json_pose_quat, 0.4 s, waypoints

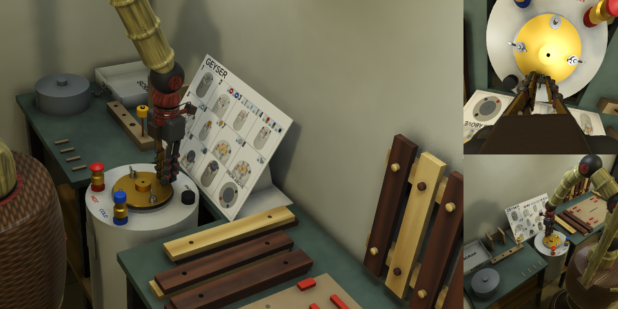R 481 70 66, -1 0 -100, -37 93 0, 20. Base. Camera 5 -1181 986, 40 75 -54, 90 -43 7
{"arm": {"position": [0.481, 0.070, 0.066], "rotation": [0.005, 0.186, -0.983, 0.001], "gripper": 0.020}, "base": [0.000, 0.000, 0.000]}

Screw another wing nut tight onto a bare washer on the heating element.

{"arm": {"position": [0.480, 0.071, 0.081], "rotation": [0.003, 0.290, -0.957, 0.001], "gripper": 0.034}}
